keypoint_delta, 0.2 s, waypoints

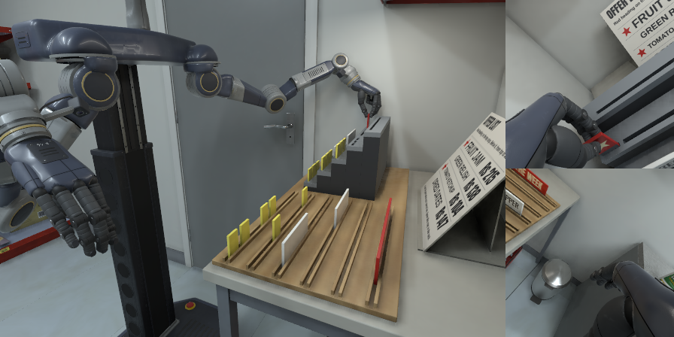R -258 202 384, 0 100 0, 88 0 -47, 96, tips 15 -12 123, 21 106 124, 4 106 125, -13 107 122, -28 104 102. L 460 146 1175, 9 100 -4, -88 10 46, 1, tips 15 -37 125, 24 -54 126, 7 -54 126, -10 -43 56, -22 -42 51. Base. Camera 378, -1 29 96, 100 3 0

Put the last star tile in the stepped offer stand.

R500500500 L500505500504499497496500501t502488496i498506498m499506497r500500500l500500500 B500500500
